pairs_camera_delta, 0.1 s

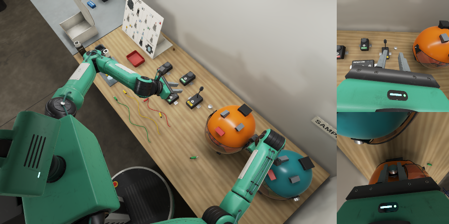R 396 168 1041, -4 28 96, -77 60 -20, 25. L 47 -120 1075, 76 -5 65, 44 77 -45, 33. Base. Camera 1205, -12 -45 -89

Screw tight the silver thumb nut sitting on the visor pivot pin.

R: position x=+1 y=+1 z=+1 rotation rx=-0.4 ry=+0.1 rz=+0.1 grip=-5 | L: position x=+0 y=+0 z=+0 | base forward=+0 left=+0 turn_left=+0.0
